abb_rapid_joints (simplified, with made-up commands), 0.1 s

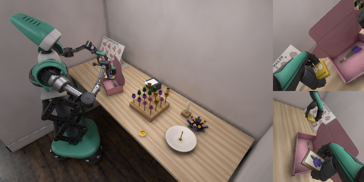R joints 53 44 -47 115 69 -75 -1, 449 -70 198, -1 0 -100, 54 84 0, 54, tips 15 10 124, 21 78 125, 4 79 125, -12 79 122, -28 90 109. L joints 34 50 -28 130 39 -93 45, 447 193 207, 0 1 -100, -100 3 0, 51, tips 16 -12 124, 21 -78 125, 4 -78 126, -13 -78 122, -28 -90 109. Torso joints 315. Base. Camera 212 -1273 1026, 29 71 -64, 92 -38 -1
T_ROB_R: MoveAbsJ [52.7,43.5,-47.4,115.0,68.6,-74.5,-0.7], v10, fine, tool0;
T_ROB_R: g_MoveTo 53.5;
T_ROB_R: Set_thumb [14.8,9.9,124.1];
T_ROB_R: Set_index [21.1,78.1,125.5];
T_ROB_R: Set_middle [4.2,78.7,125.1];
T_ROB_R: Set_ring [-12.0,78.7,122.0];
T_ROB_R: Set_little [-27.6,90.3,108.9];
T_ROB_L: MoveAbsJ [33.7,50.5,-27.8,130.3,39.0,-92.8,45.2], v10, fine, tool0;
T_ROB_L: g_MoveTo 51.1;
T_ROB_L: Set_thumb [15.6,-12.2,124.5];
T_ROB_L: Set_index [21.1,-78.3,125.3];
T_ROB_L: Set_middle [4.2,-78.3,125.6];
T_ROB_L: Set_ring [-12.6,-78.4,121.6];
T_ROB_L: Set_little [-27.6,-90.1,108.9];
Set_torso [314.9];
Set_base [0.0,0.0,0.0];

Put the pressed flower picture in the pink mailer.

T_ROB_R: MoveAbsJ [52.0,44.5,-46.7,113.9,71.6,-73.8,-5.7], v50, fine, tool0;
T_ROB_R: g_MoveTo 39.0;
T_ROB_R: Set_thumb [14.5,23.8,122.6];
T_ROB_R: Set_index [20.9,70.5,124.6];
T_ROB_R: Set_middle [4.3,75.1,125.1];
T_ROB_R: Set_ring [-12.5,76.0,121.1];
T_ROB_R: Set_little [-27.6,90.3,109.0];
T_ROB_L: MoveAbsJ [33.4,50.5,-28.5,129.4,42.5,-87.8,37.3], v80, fine, tool0;
T_ROB_L: g_MoveTo 36.6;
T_ROB_L: Set_thumb [14.6,-29.1,122.5];
T_ROB_L: Set_index [20.9,-69.9,124.3];
T_ROB_L: Set_middle [3.6,-72.9,124.5];
T_ROB_L: Set_ring [-12.8,-75.8,120.9];
T_ROB_L: Set_little [-27.5,-90.2,109.0];
Set_base [0.0,0.9,0.0];
